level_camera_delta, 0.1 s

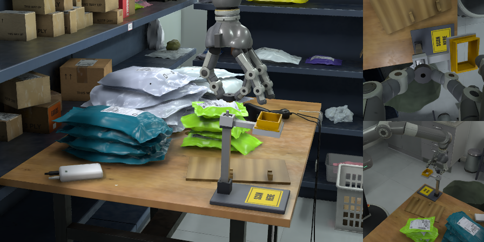R 124 356 1380, 6 100 -3, 88 -7 -47, 25, tips 0 -26 175, 30 94 177, 0 22 177, -30 95 176. Camera 639, 0 30 95, 100 -1 0

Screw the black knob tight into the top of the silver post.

R498509498500500500486t500527488i500500500m500459479r500500500
